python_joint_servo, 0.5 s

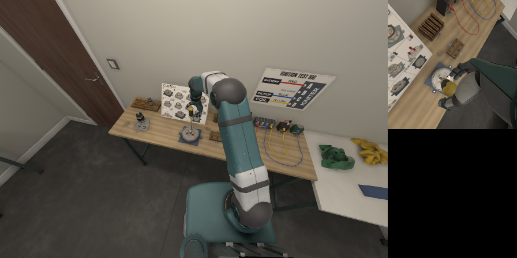R joints -17 45 79 56 128, 640 201 275, 21 56 -80, -28 -75 -60, 66, tips 15 6 124, 24 87 125, 6 88 125. Torso joints 833. Base. Head 1 54. Camera 13 174 925, 59 1 -81, 2 -100 0
arm.servo_j([-0.305, 0.789, 1.379, 0.977, 2.234])
arm.gripper.move(0.066)
arm.move_thumb(0.015, 0.006, 0.124)
arm.move_index(0.024, 0.087, 0.125)
arm.move_middle(0.006, 0.088, 0.125)
torso.move(0.833)
base.move(0.000, 0.000, 0.000)
head.move(0.017, 0.943)

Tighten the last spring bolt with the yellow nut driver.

arm.servo_j([-0.274, 0.900, 1.172, 1.074, 1.133])
arm.move_thumb(0.015, 0.007, 0.124)
arm.move_index(0.024, 0.086, 0.125)
head.move(0.015, 0.941)
